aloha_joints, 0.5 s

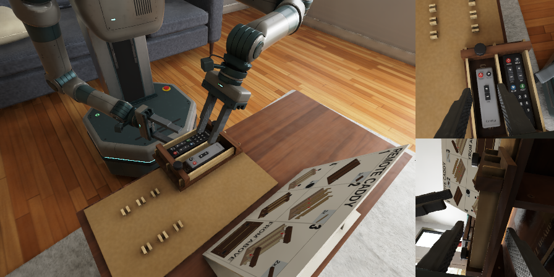R joints -28 6 -22 119 -162 1 67, 448 -47 451, 93 37 0, 0 -1 -100, 69. L joints 78 27 -86 104 -95 68 -14, 571 -21 557, 0 -41 -91, -100 0 0, 43. Torso joints 358. Camera 915 -307 1014, -52 44 -73, 62 79 3
[1.368, 0.467, -1.505, 1.813, -1.657, 1.182, -0.247, 0.33, -0.492, 0.099, -0.375, 2.076, -2.833, 0.014, 1.162, 0.54, 0.358]

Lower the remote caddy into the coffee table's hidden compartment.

[1.368, 0.467, -1.505, 1.814, -1.658, 1.182, -0.247, 0.33, -0.430, 0.075, -0.352, 2.046, -2.606, 0.058, 0.948, 0.54, 0.358]
